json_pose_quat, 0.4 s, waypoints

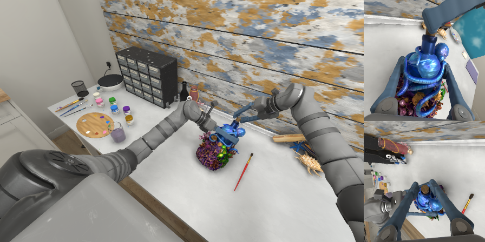R 685 119 939, 12 61 -78, 33 -77 -55, 31. L 616 130 861, 37 -74 -56, -62 -65 45, 107. Camera 88 47 1431, 59 41 -70, 57 -82 0
{"right": {"position": [0.685, 0.119, 0.939], "rotation": [0.310, -0.934, -0.140, -0.110], "gripper": 0.031}, "left": {"position": [0.616, 0.130, 0.861], "rotation": [0.348, 0.852, -0.235, 0.312], "gripper": 0.107}}

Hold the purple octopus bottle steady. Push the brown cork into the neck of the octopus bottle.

{"right": {"position": [0.692, 0.116, 0.947], "rotation": [0.310, -0.934, -0.141, -0.109]}, "left": {"position": [0.616, 0.130, 0.862], "rotation": [0.346, 0.850, -0.242, 0.315], "gripper": 0.097}}
